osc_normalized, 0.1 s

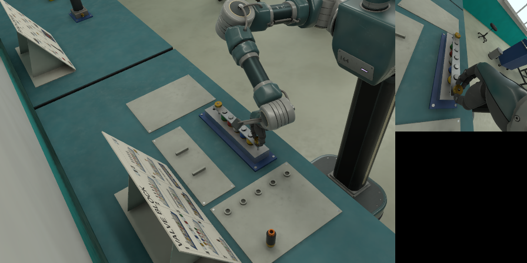R 451 -20 893, 0 0 -100, -39 -92 0, 18, tips 15 29 124, 24 62 125, 6 61 125, -10 42 57, -22 41 51. Base. Camera 957 576 1733, -31 -63 -71, -84 54 -11

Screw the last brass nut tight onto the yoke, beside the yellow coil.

[0.000, 0.000, 0.000, 0.001, 0.005, -0.325, 0.94, 0.000, 0.000, 0.000, 0.000, 0.000, 0.000, 0.000, 0.000, 0.000, -0.002, 0.008, -0.004, 0.000, 0.000, 0.000, 0.000, 0.000, 0.000]
